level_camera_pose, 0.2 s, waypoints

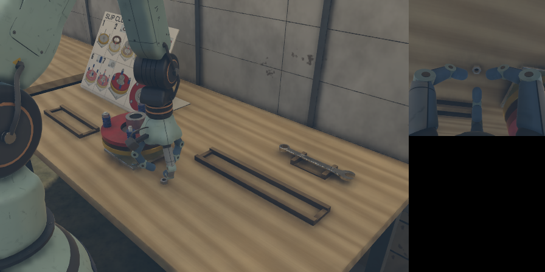R -100 509 760, 0 100 0, -41 0 91, 35, tips 0 -26 132, 22 13 132, -22 13 132. Base. Camera 544, 0 48 88, 100 0 0
R475627440500600500459500591035t500500500i500500500m500500500 B500500500

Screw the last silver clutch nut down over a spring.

R475632440500600500459500591031t500501500i499499500m501499500
